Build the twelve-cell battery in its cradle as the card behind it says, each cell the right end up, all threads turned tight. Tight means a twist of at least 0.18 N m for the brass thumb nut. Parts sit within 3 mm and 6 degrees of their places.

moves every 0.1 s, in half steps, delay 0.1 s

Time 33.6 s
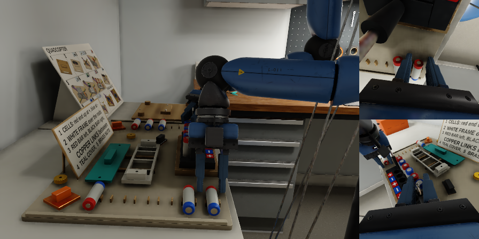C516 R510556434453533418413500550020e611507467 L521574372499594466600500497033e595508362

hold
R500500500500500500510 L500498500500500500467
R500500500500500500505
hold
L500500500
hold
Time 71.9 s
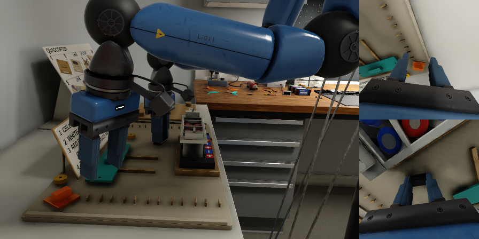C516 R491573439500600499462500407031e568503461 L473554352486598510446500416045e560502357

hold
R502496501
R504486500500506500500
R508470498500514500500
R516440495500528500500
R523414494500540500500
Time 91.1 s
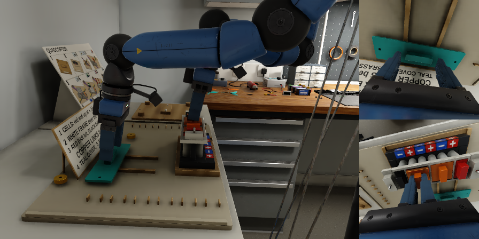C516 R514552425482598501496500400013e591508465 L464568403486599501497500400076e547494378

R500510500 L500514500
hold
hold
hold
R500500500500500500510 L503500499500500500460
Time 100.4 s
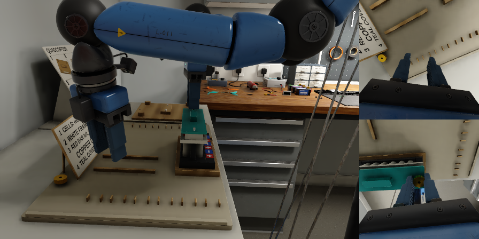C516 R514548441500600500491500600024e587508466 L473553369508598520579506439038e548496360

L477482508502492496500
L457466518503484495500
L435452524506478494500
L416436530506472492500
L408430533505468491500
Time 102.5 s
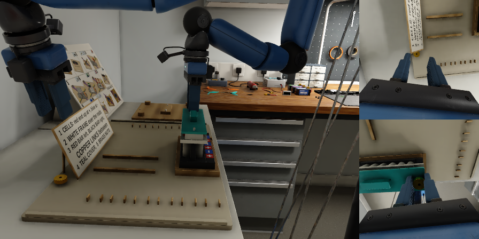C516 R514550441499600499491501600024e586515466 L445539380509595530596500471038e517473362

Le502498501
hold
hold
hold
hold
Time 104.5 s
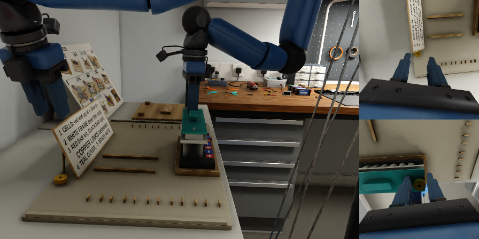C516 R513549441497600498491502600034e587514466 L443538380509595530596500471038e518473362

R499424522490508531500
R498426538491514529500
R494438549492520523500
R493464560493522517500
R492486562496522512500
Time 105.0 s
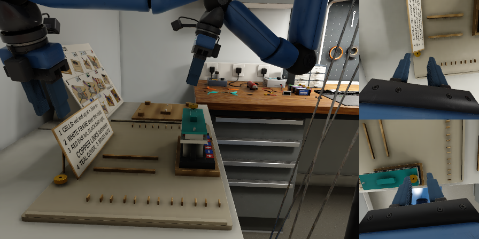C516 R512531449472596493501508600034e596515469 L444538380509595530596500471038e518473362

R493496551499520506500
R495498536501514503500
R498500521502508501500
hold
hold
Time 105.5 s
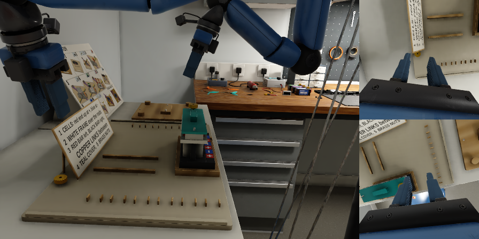C516 R510529461465594496515510598034e600515470 L443538380509595530596500471038e518473362

R500500500 L501500498
L500500496
L500500491
L502498488
L502498488
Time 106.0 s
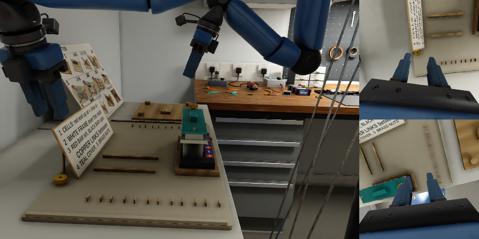C516 R510530461465594496515510598034e600515470 L443538378509595530596500471038e518473361

hold
L501500498
hold
hold
R500504500 L500504500
R500514500e498514499 L500514500e500514500
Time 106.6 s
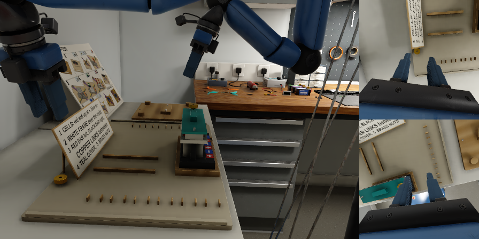C516 R510530461465594496515510598034e600515470 L444538377509595530596500471038e518474361

R502528501e498530499 L500526500e500532500
R502538501e498540499 L502540501e500542500
R500548500e503540499 L500548500e498540499
R500552500e504540500 L500552500e498538499
R500544500e502540501 L500544500e498538499
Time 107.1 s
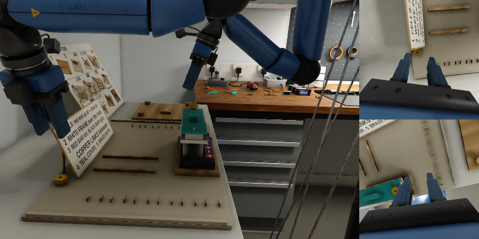C516 R510542461465594496515510598034e601525470 L444550377509595530596500471038e518483361

R500538500e498540499 L500538500e500540500
R501536498e497540501 L500536500e500540500
R501540498e498540499 L500538500e500540500
R500540500e498540499 L500540500e500540500
R500538500e498540499 L500538500e500542500
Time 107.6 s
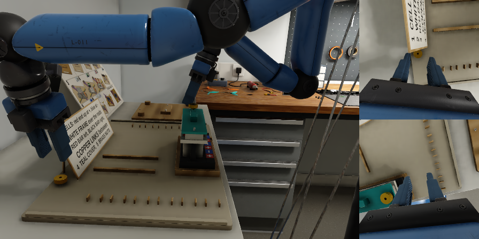C516 R510552461465594496515510598034e601534470 L444560377509595530596500471038e517492361

R500538500e498540499 L500538500e500542500
R502536501e496540500 L503536499e500542500
R502526501e491540500 L503526499e503542499
R500510500 L500510500
hold
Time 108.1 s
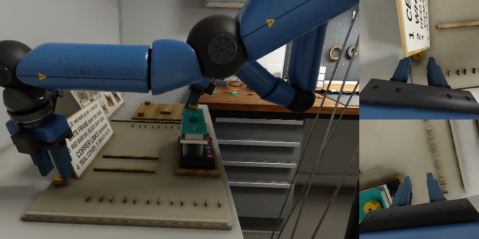C516 R510561461465594496515510598034e600545470 L444569377509595530596500471038e518504361

hold
hold
hold
L502506505
L502510513
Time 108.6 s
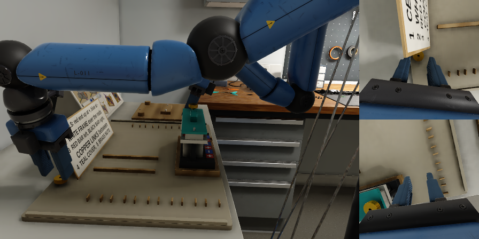C516 R510560461465594496515510598034e600546470 L444569377509595530596500471038e518505361

L501516512
L501520507
L501518503
L500512500
hold
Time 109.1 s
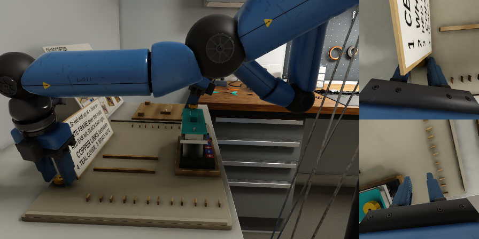C516 R510560461465594496515510598034e600546470 L444573379509595530596500471038e517504362

hold
L500500500499500502462
hold
hold
hold
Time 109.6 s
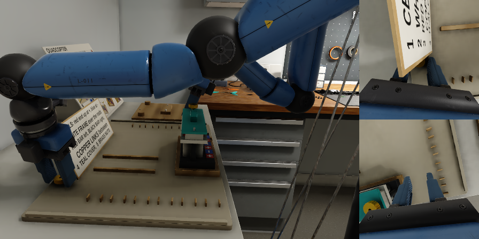C516 R510560461465594496515510598034e600546470 L444574379509595529596500471038e518504362

hold
hold
L500498500
L501492498
L501488494
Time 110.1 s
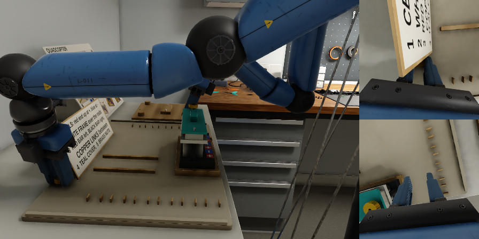C516 R510561461465594496515510598034e600546470 L444574379509595529596500471024e518504362

L501492489
L500498487
L500500491
L500498496
hold
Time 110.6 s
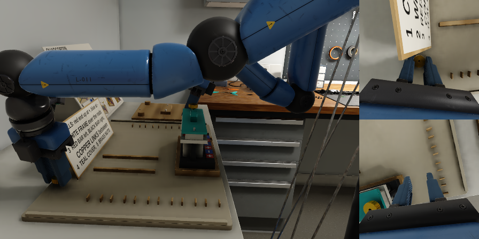C516 R510560461465594496515510598034e600546470 L444572377509595530596500471024e518505361

hold
hold
R500492500 L500494500
R500480500e498482499 L500482500e497476501
R500468500e500464500 L500468500e496460500
R502458501e500458500 L500454500500500500500e497454501
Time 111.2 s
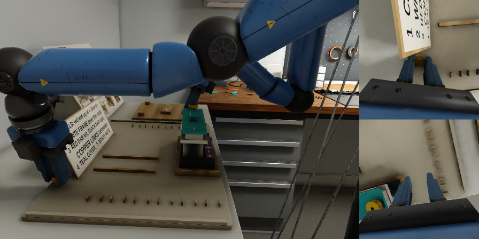C516 R510558461465594496515510598034e599544470 L444571377509595529596500471024e518503361

R503450499e494460499 L502448501e502462501
R500450500e494460499 L502448501e502462501
R500458500e498460499 L502458501e500460500
R500460500e500460500 L500462500e500458500
R500460500e500460500 L500460500e500458500
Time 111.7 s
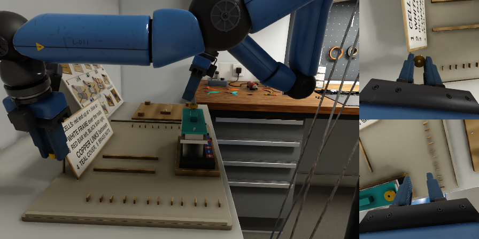C516 R510546461465594496515510598034e599533470 L444557377509595529596500471024e518492361

R500458500e500460500 L501458498e500458500
R502460501e500460500 L503458499e500458500
R502458501e500460500 L502458501e500460500
R500460500e500460500 L500460500e500458500
R500460500e498460499 L500460500e500458500
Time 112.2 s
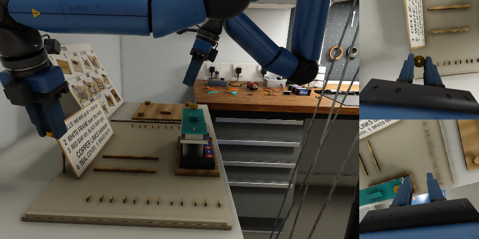C516 R511534461465594496515510598034e599521470 L444546377509595529596500471024e518481361

R501460498e500460500 L500460500e500460500
R501462498e500460500 L502460501e500460500
R500468500e504460500 L502468501e498456499
R502478501e506466501 L500478500e497462501
hold
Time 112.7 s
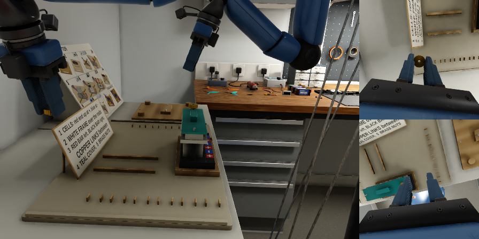C516 R510524461465594496515510598034e599510470 L444536377509595529596500471024e518469361

hold
hold
L500498500
hold
R501500498499500497500 L504498500
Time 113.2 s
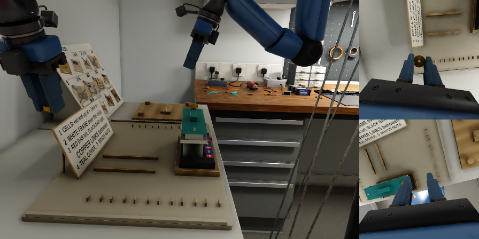C516 R510523461465594496515510598034e600508470 L444535377509595529596500471024e518467361

R503510490501496494500 L514498503
R505522478501492489500 L528500508
R508542459503486481500 L549500515
R510556447505480473500 L571498520502500501500
R512558443506478472500 L589498524500500504500
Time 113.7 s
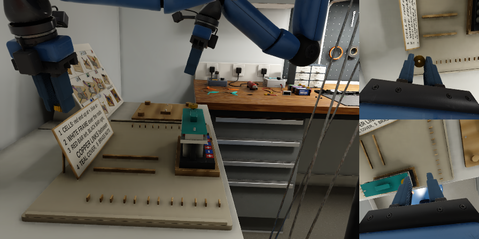C516 R511529456474596495510507599034e597508470 L450535378508595529596500471024e525477362

R511556445508480472500 L597498526501500507500
R509548453506482476500 L608500530502502508500
R508536464505486482500 L622500535502502508500
R505522478503492490500 L632502538502500505500
R503510490500496496500 L636504538501500503500
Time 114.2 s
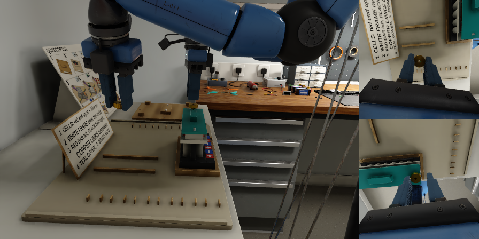C516 R514544441499600500492500600034e587508466 L481535387501595530595509471024e561502364

L626516535501500498500
L607536529500500491500
L581544523500500487500
L552540516499500486500
L529528509499500488500
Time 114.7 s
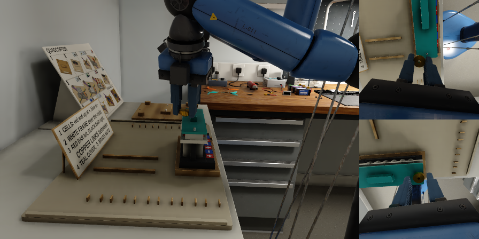C516 R514544441500600500491500600034e587508466 L509541395504595530596505471024e582507364

L512512504
hold
hold
hold
hold
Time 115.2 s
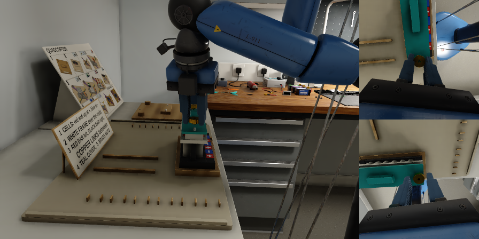C516 R514544441500600500491500600034e587508466 L513545396509595530596500471024e584508364

R501502498 L500502500
R503506499 L500506500499500502500
R502512501 L502510501
R502516501 L502512501
R500514500 L500510500
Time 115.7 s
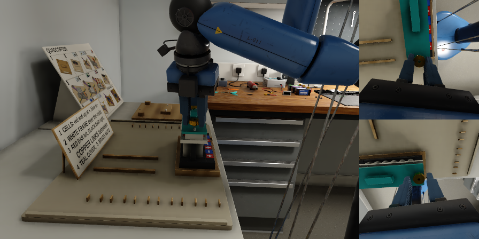C516 R514547441500600500491500600034e588508466 L513547396509595529596500471024e585508364

R500508500 L500506500
R500504500
hold
hold
hold
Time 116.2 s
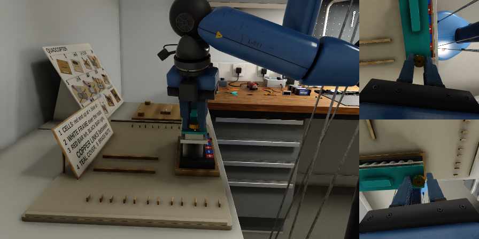C516 R514548441500600500491500600034e588508466 L513548396509595529596500471024e585508364

L500500500500500500510
L500500500500500500508
hold
hold
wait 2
L500500500491476495500
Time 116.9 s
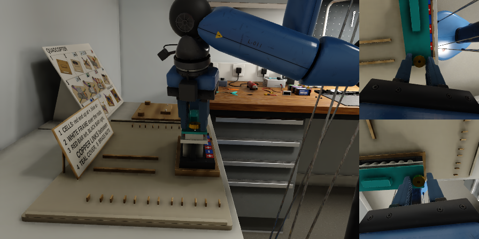C516 R514548441500600500491500600034e588508466 L513548396509595529596500471032e585508364

L503500499479434489500
L502500501472406485500
L500500500470398489500
L500502500470396493500
L500502500471392498500
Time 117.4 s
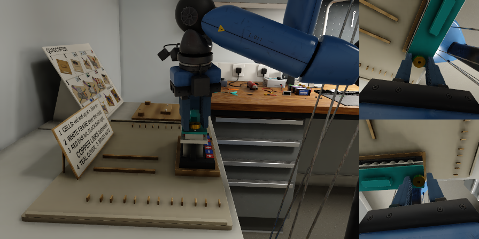C516 R514548441500600500491500600034e588508466 L513548396503599512590492543032e585508365

L500500500478416502500
L500500500490460502500
hold
hold
R499500497
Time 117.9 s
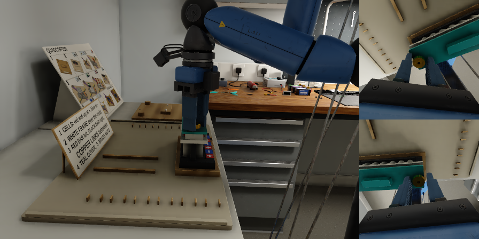C516 R514548441500600500491500600034e588508466 L513548396500600499559500580032e585508366

R499500497500500500484 L500498500500500500486
hold
hold
hold
hold
